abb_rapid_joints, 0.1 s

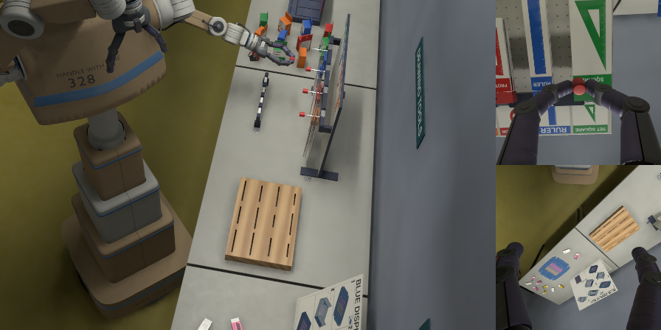R joints 155 -18 -124 49 62 108 -153, 252 49 702, 9 0 -100, 0 100 0, 126, tips 0 -74 146, 0 74 147. L joints -51 9 51 92 -2 10 -47, 76 724 223, 64 70 -31, -74 67 0, 11, tips 0 15 145, 0 -13 146. Torso joints 742. Base. Camera 1230 -344 1729, -45 36 -82, 54 84 7
T_ROB_R: MoveAbsJ [154.8,-18.5,-124.1,49.3,61.9,107.7,-152.8], vmax, fine, tool0;
T_ROB_R: g_MoveTo 126.1;
T_ROB_R: Set_thumb [0.0,-74.4,146.1];
T_ROB_R: Set_index [0.0,73.7,146.7];
T_ROB_L: MoveAbsJ [-51.2,8.8,51.4,91.6,-2.2,9.6,-46.8], vmax, fine, tool0;
T_ROB_L: g_MoveTo 10.8;
T_ROB_L: Set_thumb [0.0,14.8,145.5];
T_ROB_L: Set_index [0.0,-12.5,145.8];
Set_torso [741.6];
Set_base [0.0,0.0,0.0];

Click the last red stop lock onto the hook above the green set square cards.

T_ROB_L: MoveAbsJ [-47.7,8.1,53.2,84.9,2.0,22.4,-48.1], vmax, fine, tool0;
T_ROB_L: g_MoveTo 0.0;
T_ROB_L: Set_thumb [0.0,5.9,141.5];
T_ROB_L: Set_index [0.0,-2.5,141.8];
